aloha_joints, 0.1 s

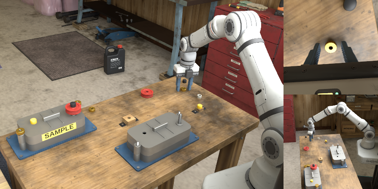R joints 4 46 80 0 54 4, 692 -48 16, -1 0 -100, -14 -99 0, 49. Torso joints 491. Base. Camera -397 703 746, 77 -37 -51, -40 -91 6
[0.074, 0.808, 1.403, -0.005, 0.936, 0.068, 0.44, 0.491, 0.000, 0.000, 0.000]

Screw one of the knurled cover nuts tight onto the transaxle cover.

[0.074, 0.803, 1.412, -0.005, 0.923, 0.068, 0.21, 0.491, 0.000, 0.000, 0.000]
